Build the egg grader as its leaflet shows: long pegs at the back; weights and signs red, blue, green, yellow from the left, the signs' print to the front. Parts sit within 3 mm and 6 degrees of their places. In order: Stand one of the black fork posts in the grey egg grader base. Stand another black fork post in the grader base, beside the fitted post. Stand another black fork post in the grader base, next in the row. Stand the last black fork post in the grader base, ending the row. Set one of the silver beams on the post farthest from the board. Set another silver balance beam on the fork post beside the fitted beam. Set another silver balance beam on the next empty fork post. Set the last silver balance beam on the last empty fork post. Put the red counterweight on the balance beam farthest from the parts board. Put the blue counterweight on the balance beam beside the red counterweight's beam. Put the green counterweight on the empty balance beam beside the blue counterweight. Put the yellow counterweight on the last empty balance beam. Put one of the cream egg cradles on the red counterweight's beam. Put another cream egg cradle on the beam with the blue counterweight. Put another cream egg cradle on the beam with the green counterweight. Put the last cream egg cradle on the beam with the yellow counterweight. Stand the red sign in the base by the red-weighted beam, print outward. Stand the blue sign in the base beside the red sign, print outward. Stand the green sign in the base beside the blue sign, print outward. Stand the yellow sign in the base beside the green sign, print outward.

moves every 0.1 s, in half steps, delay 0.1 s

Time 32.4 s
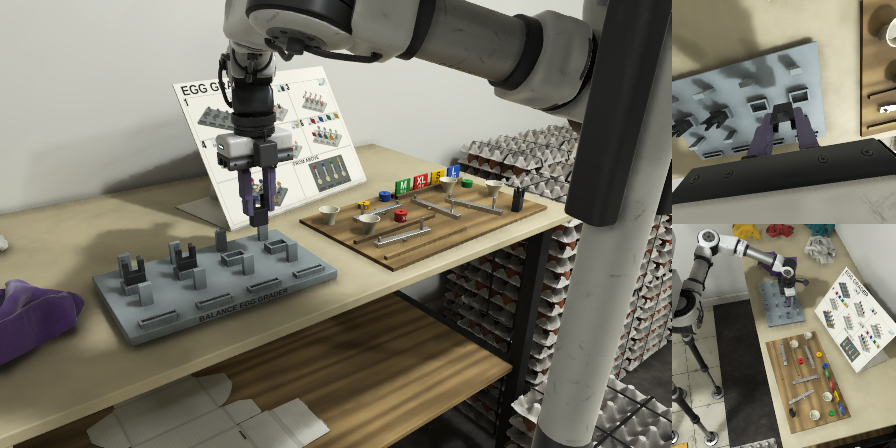C523 R466581455501600500581500558028e493497374

R459524464
R475532478
R487530490
R495522496
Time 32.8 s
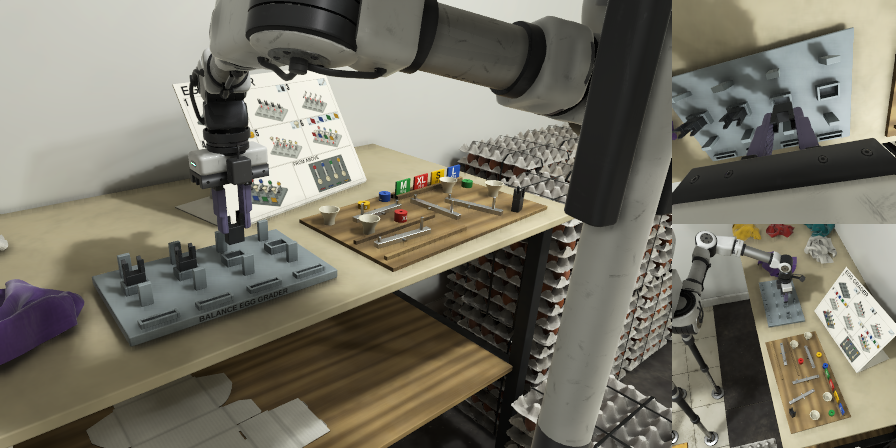C523 R458586448501600500581500558028e493500370

R500510500
hold
hold
hold
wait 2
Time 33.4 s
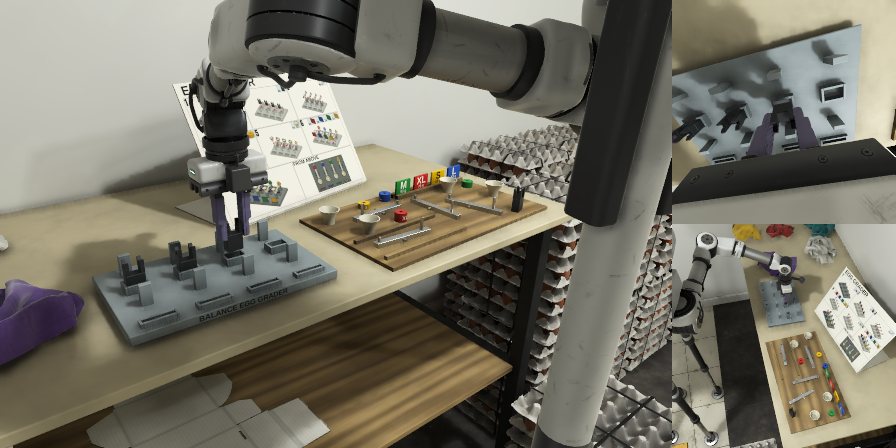C523 R458588448500600500581500558028e493502370

hold
R500502500
R500506500
R500508500
R500508500
R500510500
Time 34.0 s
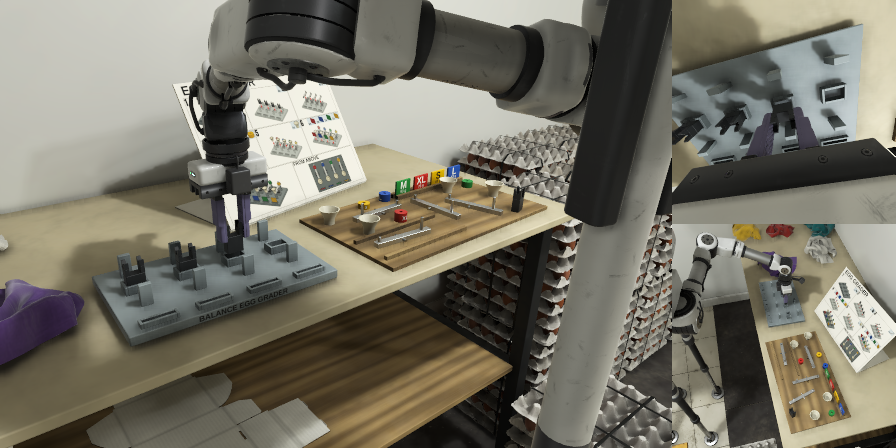C523 R458589448500600500581500559028e493502370

R500510500
R500510500
R500510500
R500510500
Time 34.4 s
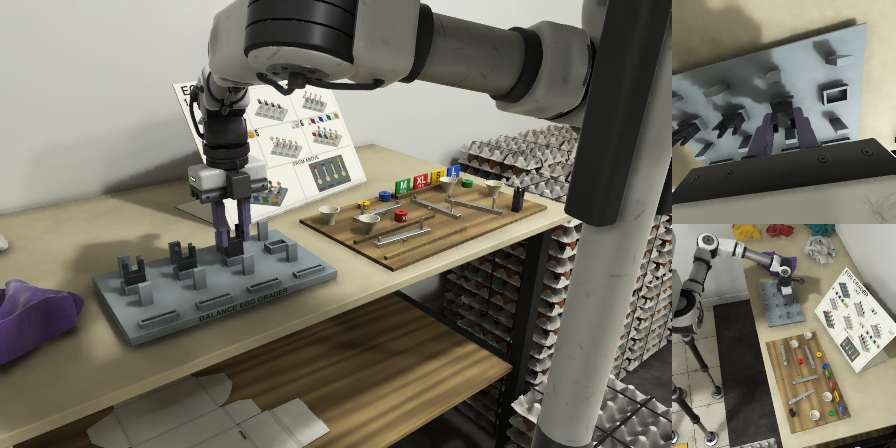C523 R458591448500600500581500559028e493503370

R500510500
R500510500
R500510500
R500508500
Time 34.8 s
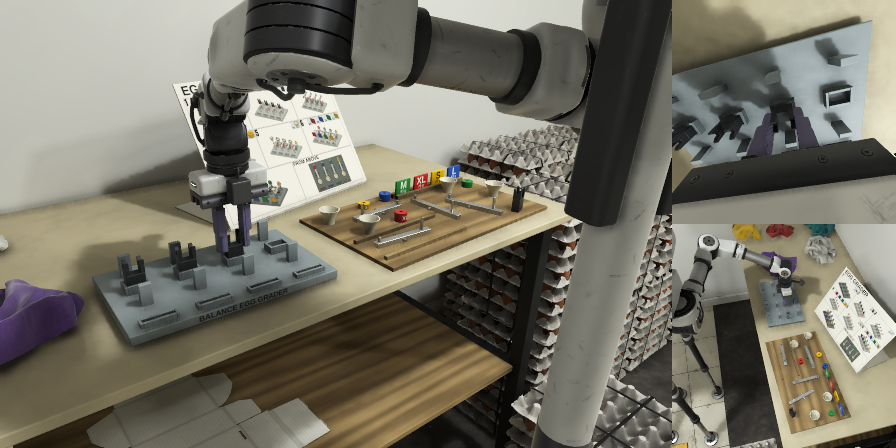C523 R458593448500600500581500559028e492504371

hold
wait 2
R500500500500500500510
hold
hold
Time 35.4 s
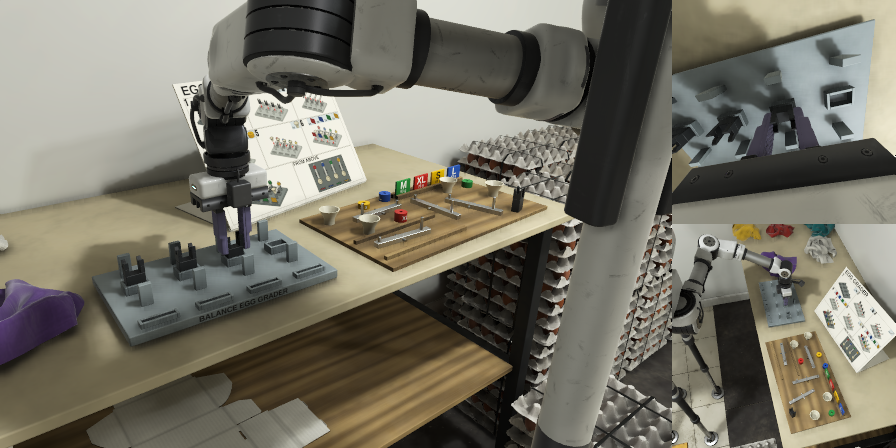C523 R458594448500600500581500559028e492505371

hold
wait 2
R500480500
R502456501
R515430506
